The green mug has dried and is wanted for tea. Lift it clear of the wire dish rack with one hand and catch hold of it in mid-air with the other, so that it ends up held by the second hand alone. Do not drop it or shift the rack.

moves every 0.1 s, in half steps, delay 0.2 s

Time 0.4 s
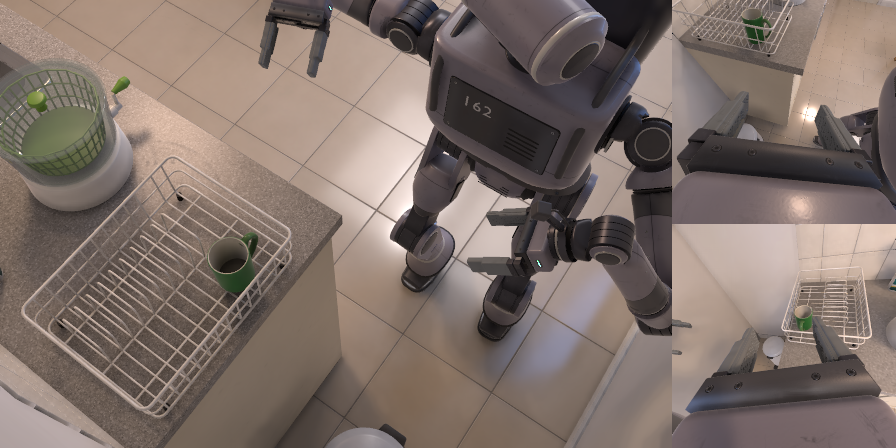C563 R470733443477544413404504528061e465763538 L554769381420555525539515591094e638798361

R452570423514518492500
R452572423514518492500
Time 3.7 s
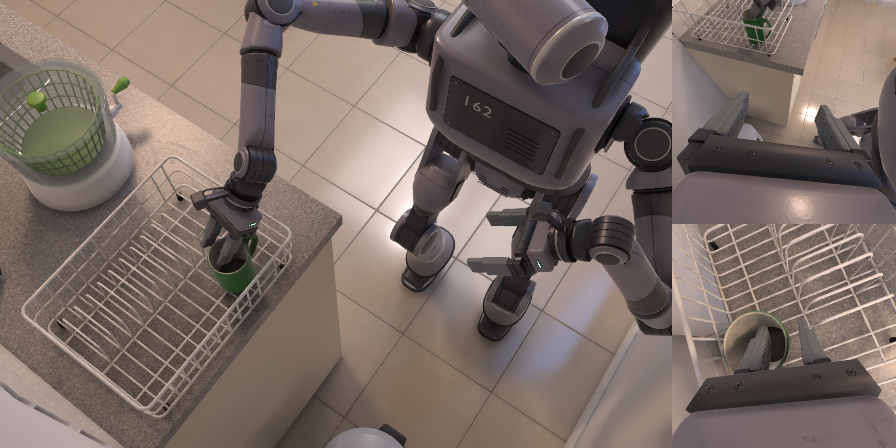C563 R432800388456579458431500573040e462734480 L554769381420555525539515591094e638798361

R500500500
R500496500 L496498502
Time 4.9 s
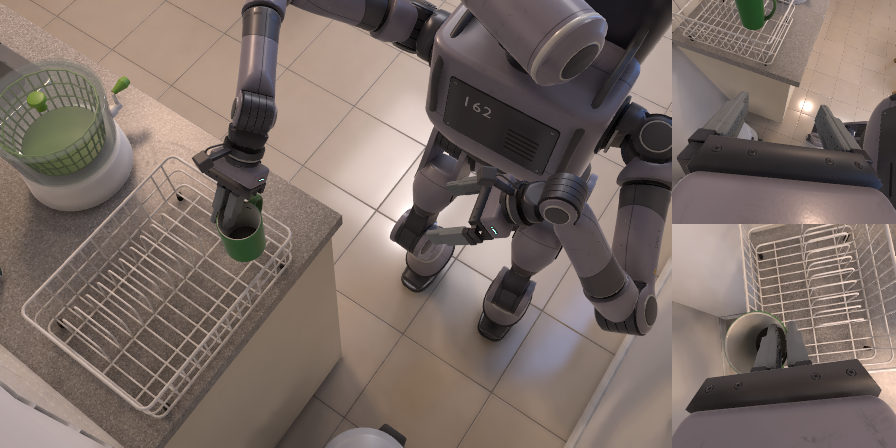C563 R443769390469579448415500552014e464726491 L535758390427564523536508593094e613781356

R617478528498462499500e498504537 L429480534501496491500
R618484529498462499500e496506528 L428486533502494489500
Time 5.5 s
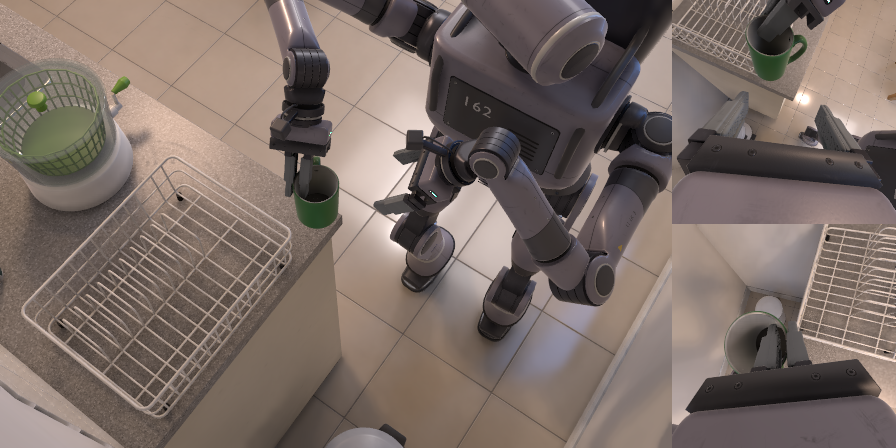C563 R478760399491579440401499513014e465725502 L513752401434573520532502595094e592765364

R525502506501486498500 L489510503
hold
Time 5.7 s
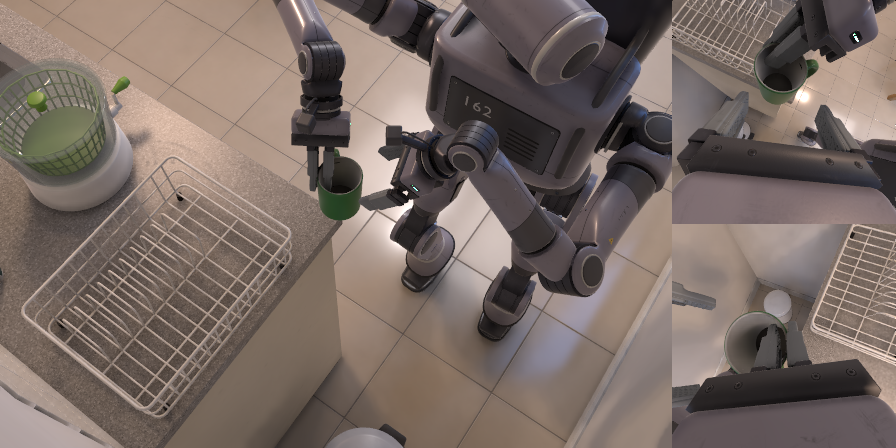C563 R487759402499579439400500502014e465725503 L508754403437575520531501595094e588763366

R502498501
R500498500
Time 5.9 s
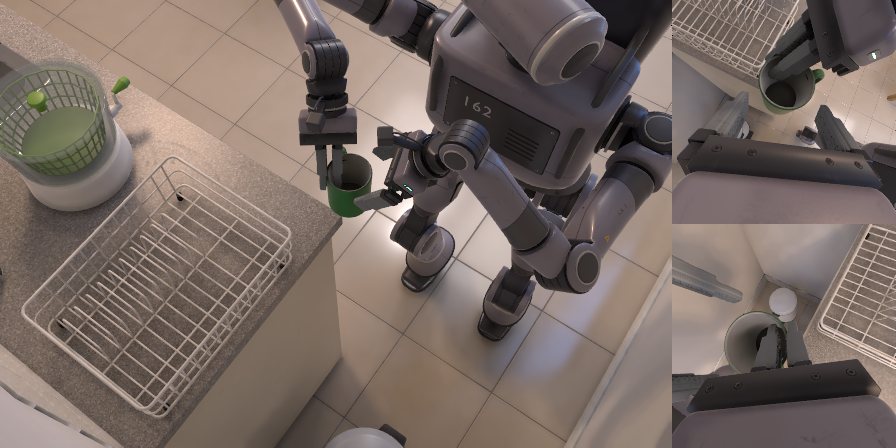C563 R490760402503579439400500496014e465725504 L506755404437576520530500595094e587763367

L499504502
L490516505e490516508
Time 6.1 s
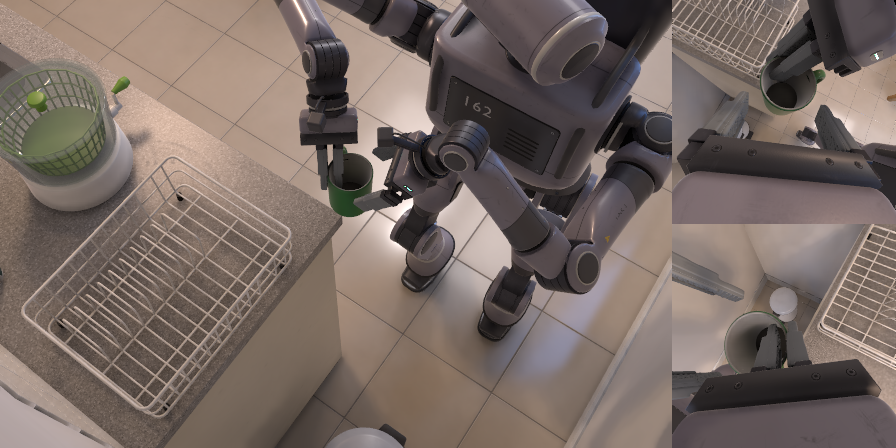C563 R490760402503579439400500495014e465725504 L506755403437575520530500595094e587763367

L476530511e485522512
L462546516
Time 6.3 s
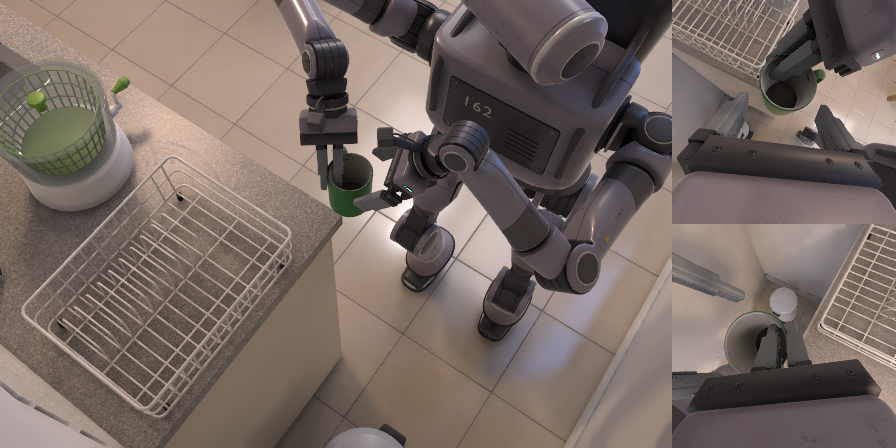C563 R490760402503579439400500495014e465725504 L506755404437575519530500595094e587764367

L457554516
L465546514
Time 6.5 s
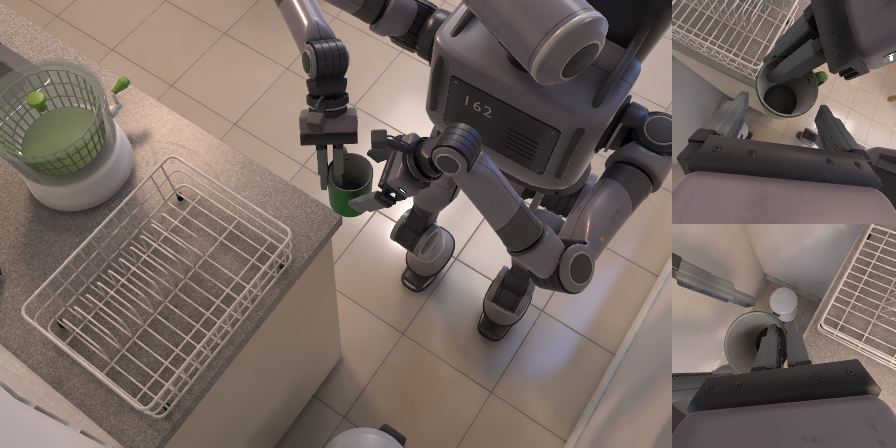C563 R490760402503579439400500495014e465725504 L503759405437575520530500595094e585766368

L477528507
L488512504
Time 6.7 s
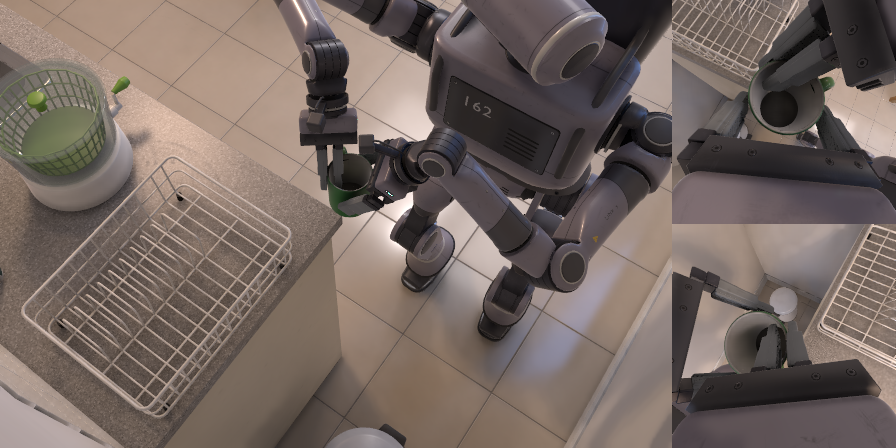C563 R490760402503580439400500495014e465725504 L498765406437575520530500595094e583769370

hold
hold
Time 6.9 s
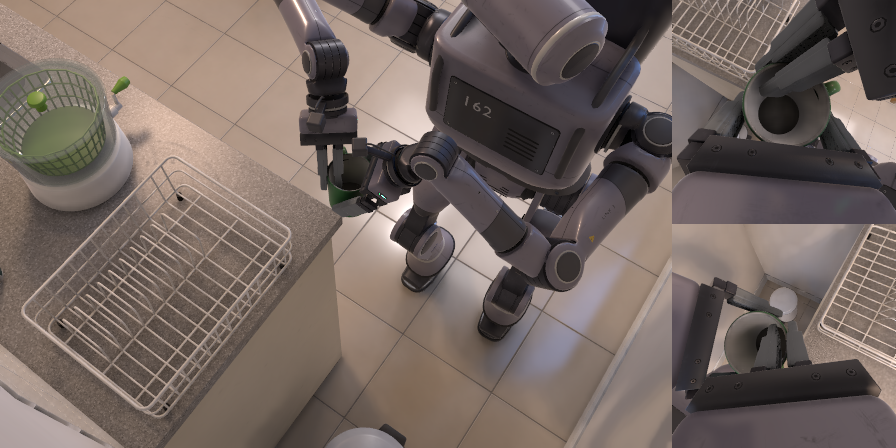C563 R490760402503579439400500495014e465725504 L496767407437575520530500595094e582770371

L503500499500500500460
L503500499500500500460
L500500500500500500460
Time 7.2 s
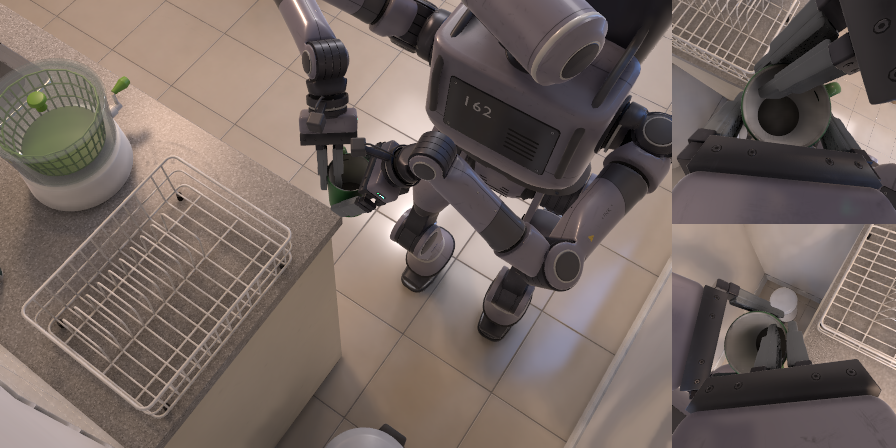C563 R490760402503579439400500495014e465725504 L496767407437575520530500595094e582770371

hold
R500498500498500499500 L501498503500502500460
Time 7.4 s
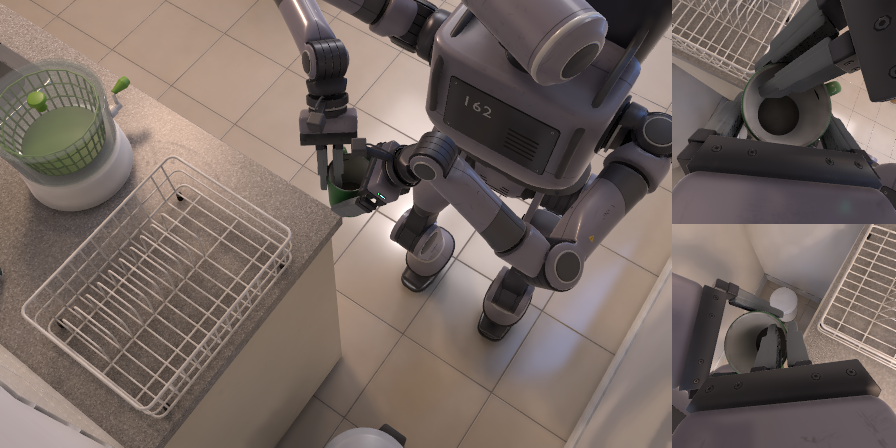C563 R490760402503579439400500495014e465725504 L496767407437575520530500595094e582770371

L501500503500502500490
L501500503500500500490
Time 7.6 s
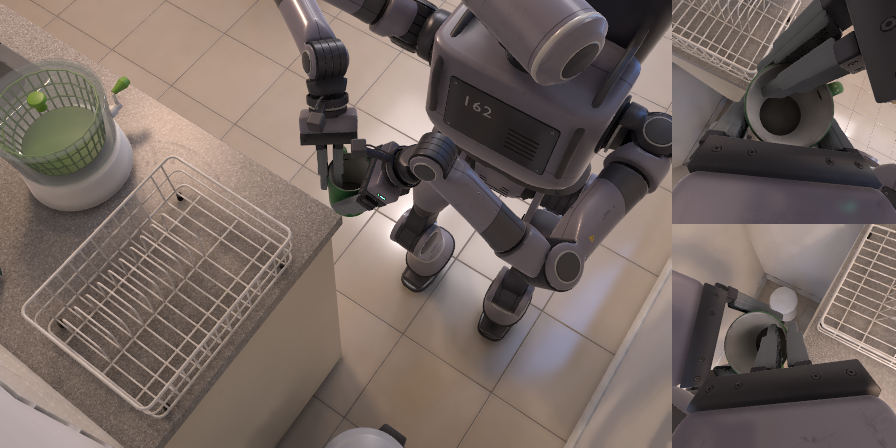C563 R490760402503580440400500496014e465725504 L496767407437575519530500595082e582770371

L501500503500500500490
hold
hold
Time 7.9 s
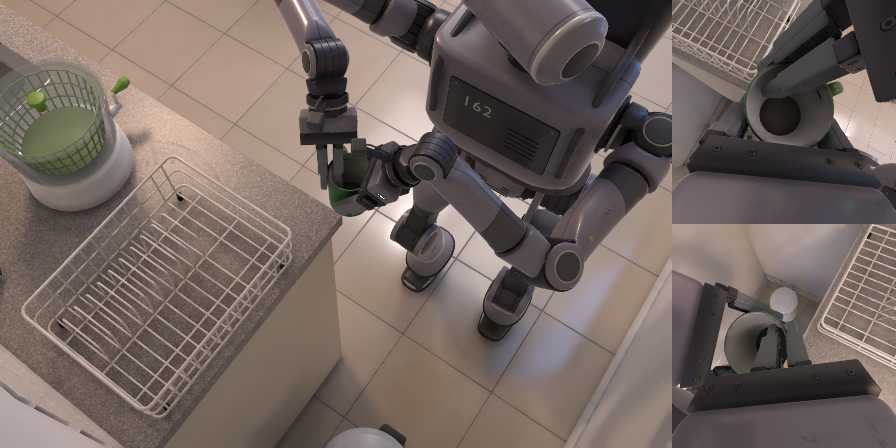C563 R490760402503579439400500495014e464725504 L496767407437575519530500596082e582770371

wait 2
R500500500500500500524
R499496502
R500486512
R498472525
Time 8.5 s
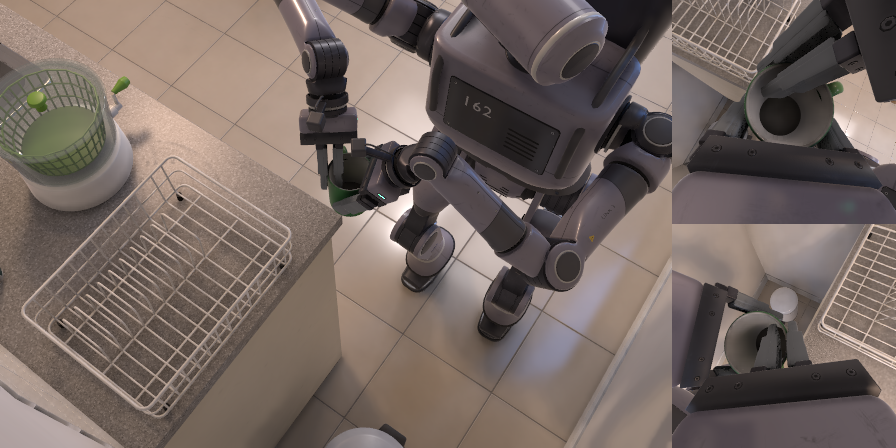C563 R490760402503579439400500495014e464725504 L496767407437575519529500596082e582770371

R501460543
R502450558e501512543
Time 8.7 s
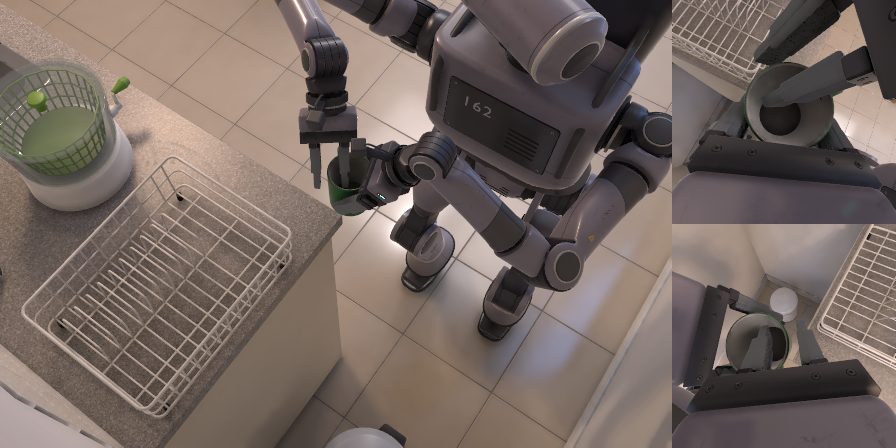C563 R490759403503579439400500495038e465725505 L496768407438576519530500595082e582770371

R503452570e500520549
R504462576
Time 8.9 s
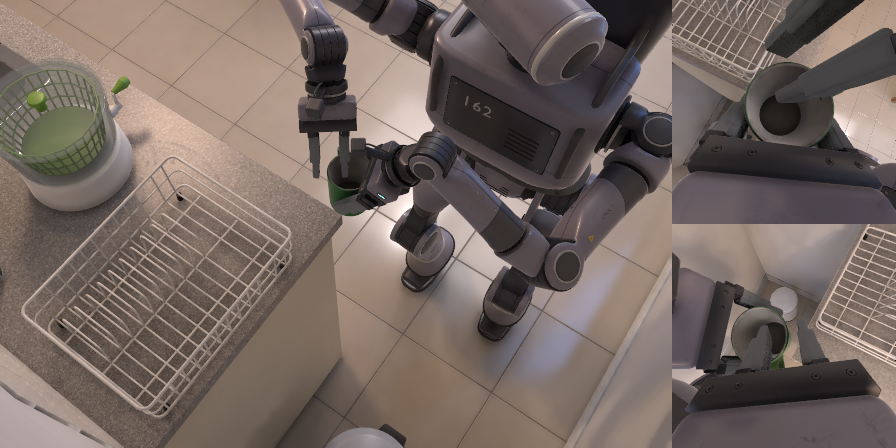C563 R490755407503579439400500495038e465725508 L496768407438576519530500595082e582770371

R509474576
R513486574
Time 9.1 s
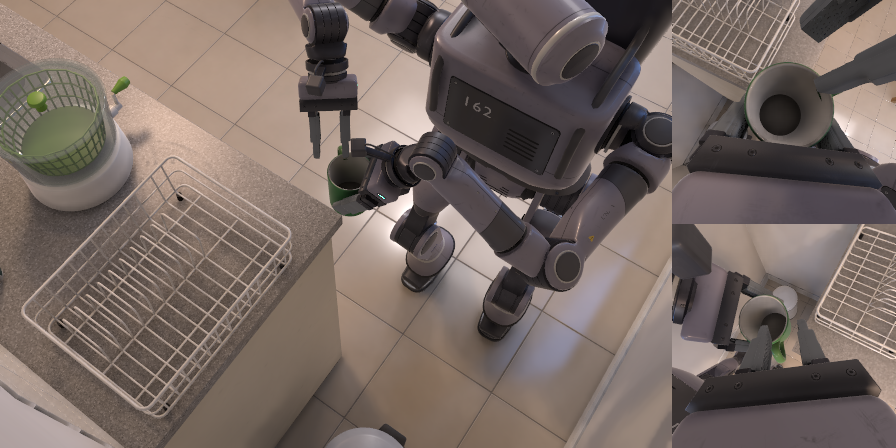C563 R490749415503579439400500495038e465728513 L496768407437576519530500595082e582770371

R510496559
R507500538
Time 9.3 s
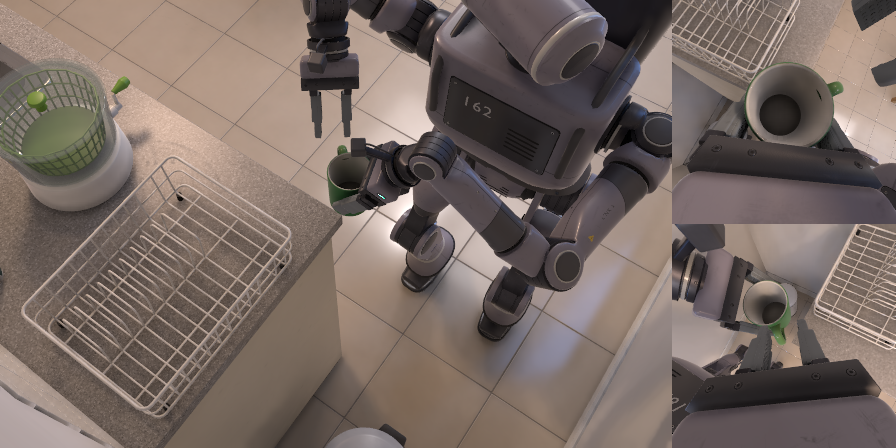C563 R491746423503579439400500495038e465730519 L496768407437576519530500595082e582770371

R504502517
hold
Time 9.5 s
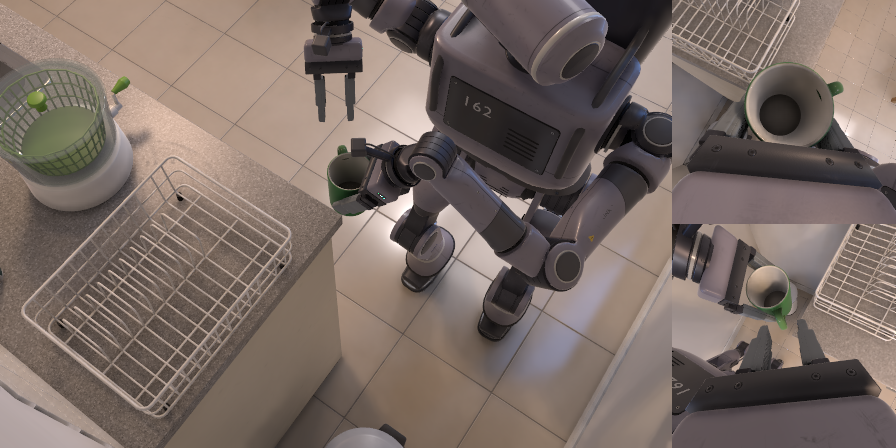C563 R492746429503579439400500495038e465733524 L496768407437576519530500595082e582770371

R500500500
hold
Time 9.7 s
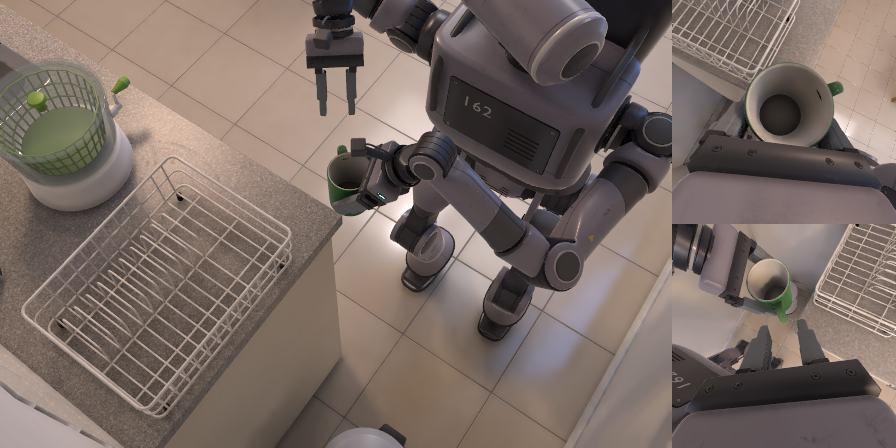C563 R493746432503579439400500495038e465735525 L496768407437576519530500595082e582770371

hold
hold
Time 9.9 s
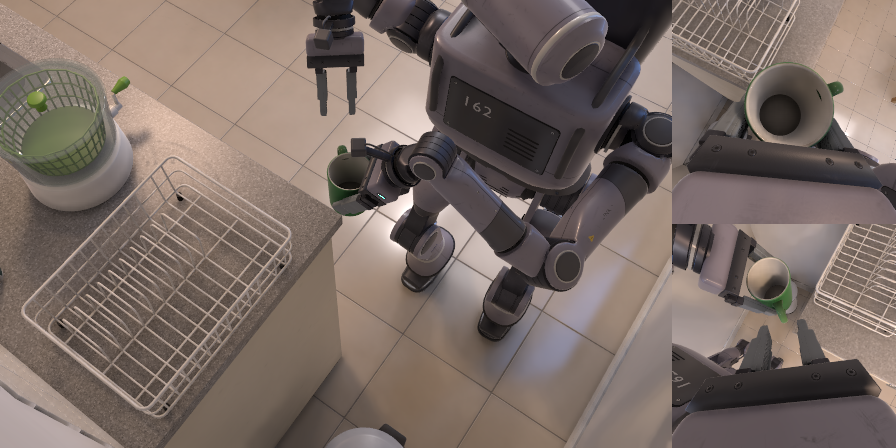C563 R493746432503579439400500495038e465734525 L496768407437576519530500595082e582770371

hold
hold
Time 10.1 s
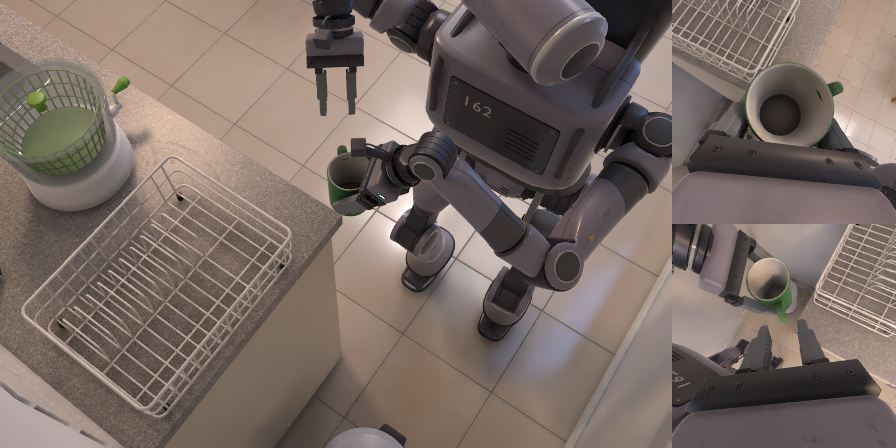C563 R493746432503580439400500495038e465734525 L496768407437576519530500595082e582770371

hold
hold
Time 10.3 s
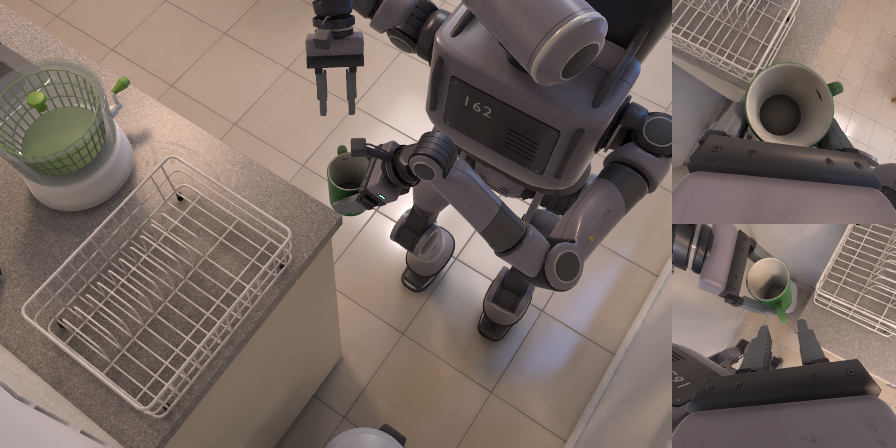C563 R493746432504580439400500495038e465734525 L496768407437576519530500595082e582770371

hold
hold
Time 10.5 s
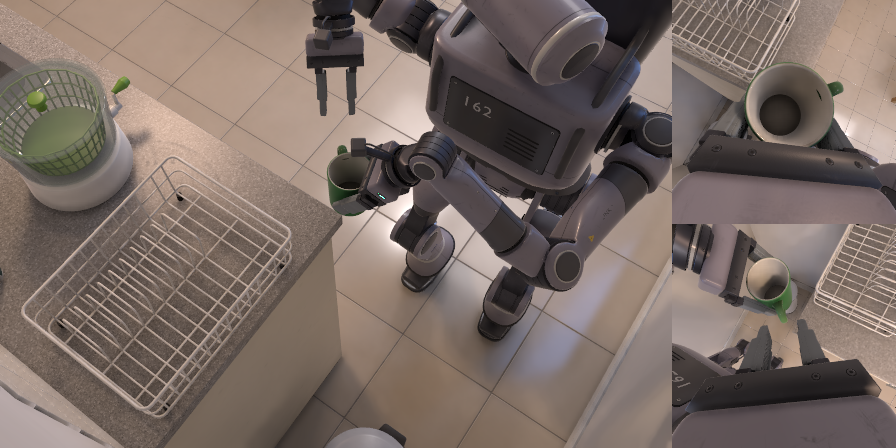C563 R493746432504580439400500495038e465734525 L496768407437576519530500595082e582770371

done
